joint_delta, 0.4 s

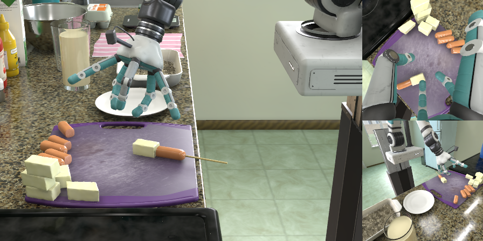R joints -11 18 131 75 21 40, 524 179 128, 33 41 -85, -8 -88 -46, 64, tips 0 -40 146, 112 -37 129, 23 32 146, -23 32 146, -112 -37 129. Torso joints 791. Camera 439 1357 605, -3 -92 -40, -100 3 1

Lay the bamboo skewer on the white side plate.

R532536518479547587501t500500500i500500500m501501500r499501500l500500500
